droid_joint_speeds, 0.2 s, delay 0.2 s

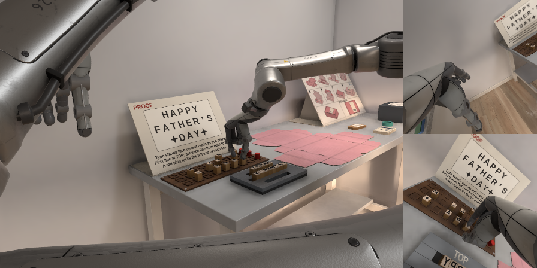R joints 90 57 -86 80 -106 58 -126, 750 -201 58, -1 0 -100, 100 -6 -1, 10, tips 16 32 134, 17 70 136, 7 47 79, -11 43 71. L joints 61 71 -17 122 76 -106 54, 585 335 280, 0 0 -100, -100 0 0, 104, tips 9 10 133, 25 -112 135, 6 -113 135, -11 -113 131. Torso joints 556. Base. Camera 142 495 364, 72 -65 -25, -68 -73 -5

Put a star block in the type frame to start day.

[-0.01, -0.02, 0.01, -0.07, 0.02, -0.02, -0.05, 0.91, 0.000, 0.000, 0.000, 0.000, 0.000, 0.000, 0.000, 0.000, 0.000, 0.000, 0.000, 0.000, 0.00, 0.00, 0.00, 0.00, 0.00, 0.00, 0.00, 0.00, 0.000, 0.000, 0.000, 0.000, 0.000, 0.000, 0.000, 0.000, 0.000, 0.000, 0.000, 0.000, 0.000, 0.000, 0.000, 0.00]
